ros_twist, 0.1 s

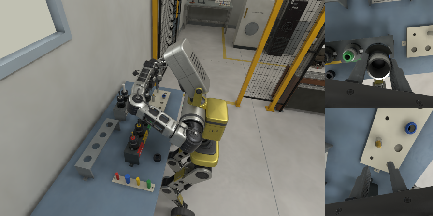R 368 -374 172, 0 1 -100, -83 -56 0, 34. L 365 -149 279, 14 -4 -99, -34 -94 -1, 39. Base. Camera 84 749 980, 14 -74 -66, -98 -21 3

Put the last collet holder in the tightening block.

right_twist: {linear: {x: 0.014, y: -0.214, z: -0.029}, angular: {x: 0.01, y: -0.04, z: -0.70}}
right_gripper: {position: 0.034}
left_twist: {linear: {x: -0.025, y: -0.011, z: -0.028}, angular: {x: 0.00, y: 0.00, z: 0.00}}
left_gripper: {position: 0.028}
cmd_vel: {linear: {x: 0.000, y: 0.000}, angular: {z: 0.00}}
